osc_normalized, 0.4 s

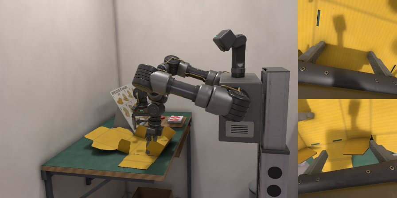R 560 -99 72, -5 0 -100, 100 -3 -5, 107. L 478 59 16, 17 -1 -99, -4 -100 0, 109. Base. Camera 98 1395 553, 27 -94 -20, -96 -27 -4

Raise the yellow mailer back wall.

[-0.227, 0.010, 0.116, 0.001, 0.175, 0.001, -0.92, 0.000, 0.000, 0.000, 0.000, 0.000, 0.000, -1.00, 0.000, 0.000, 0.000]
